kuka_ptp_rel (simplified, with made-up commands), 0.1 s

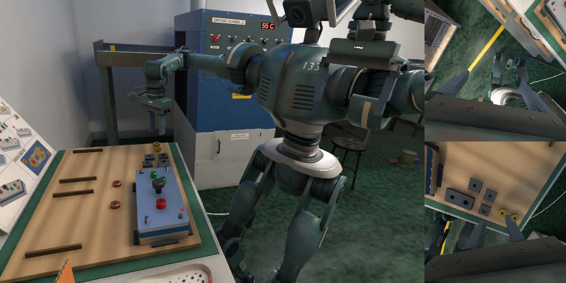R joints 67 91 -71 128 -91 87 -152, 316 -374 116, 0 1 -100, 15 -99 -1, 42. L joints 122 56 -69 136 -42 106 -89, 214 193 334, 0 0 -100, 0 -100 0, 110. Torso joints 386. Base. Camera 772 347 444, -66 -63 -40, -71 70 6

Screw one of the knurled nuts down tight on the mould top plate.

R: PTP_REL {A1 -1.55, A2 0.50, A3 -1.38, A4 -0.31, A5 -1.64, A6 -2.36, A7 -0.92}
